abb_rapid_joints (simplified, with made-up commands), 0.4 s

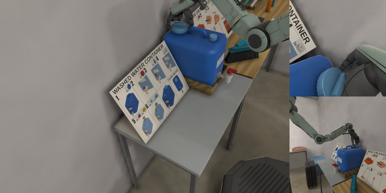R joints 6 35 83 19 -84 -45, 773 -5 299, 12 -15 -98, 78 63 0, 65, tips 20 -1 148, 19 113 150, 8 53 89, -13 48 79. Torso joints 717. Camera -21 787 935, 59 -38 -71, -62 -77 -10
MoveAbsJ [6.1,35.2,82.8,18.6,-83.9,-44.9], v10, fine, tool0;
g_MoveTo 65.1;
Set_thumb [19.5,-1.3,148.5];
Set_index [19.2,113.1,149.5];
Set_middle [8.2,52.8,89.0];
Set_ring [-13.4,48.1,79.1];
Set_torso [716.7];

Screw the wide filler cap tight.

MoveAbsJ [8.2,35.6,81.2,27.8,-86.0,-69.0], v100, fine, tool0;
g_MoveTo 64.6;
Set_thumb [19.5,-0.4,148.5];
Set_index [19.2,112.9,149.6];
Set_middle [8.2,52.8,89.3];
Set_ring [-13.4,48.2,80.1];
